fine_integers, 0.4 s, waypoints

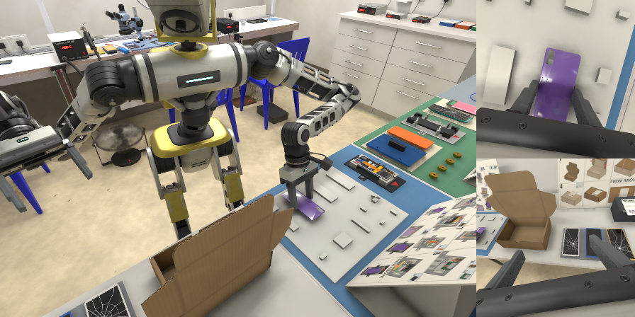R 288 -358 250, 78 36 -52, 45 -89 5, 110. L 357 209 28, 31 6 -95, 21 -98 1, 57. Base. Camera 766 -195 609, -71 33 -62, 42 91 0
28752,-35752,25019,-25095,-6332,-14349,11000,35721,20852,2792,-30591,-3287,-4947,5721,0,0,0

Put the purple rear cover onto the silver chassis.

28748,-35751,25021,-25093,-6335,-14353,11000,35231,26544,6087,-30544,-3259,-4791,5337,-4,0,-1
